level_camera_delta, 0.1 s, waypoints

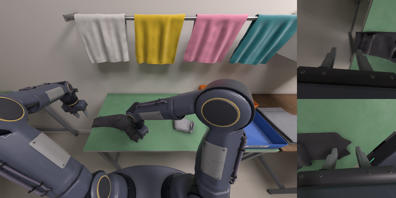R -54 573 268, 0 100 0, 70 0 -71, 44. L -426 533 378, 0 100 0, 99 0 14, 48. Base. Head 0 45. Camera 622, 0 71 71, 100 0 0

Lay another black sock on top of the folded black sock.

R507508493500502500500 L500500500 B500501500 E503500
